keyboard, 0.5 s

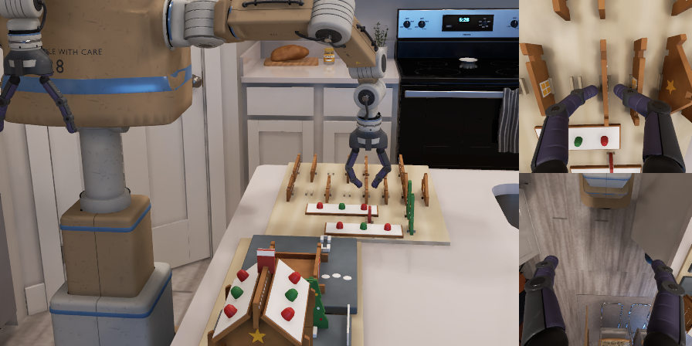R -440 314 1311, 0 100 0, 99 0 -13, 126, tips 0 -74 146, 0 74 147. L 258 558 1653, 2 99 14, 99 0 -14, 21, tips 0 19 146, 0 -18 146. Base. Camera 604, -1 30 95, 100 2 0

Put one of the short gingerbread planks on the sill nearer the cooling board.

L> a1 f3 w1 x8 thumb 0 -5 0 index 0 5 0
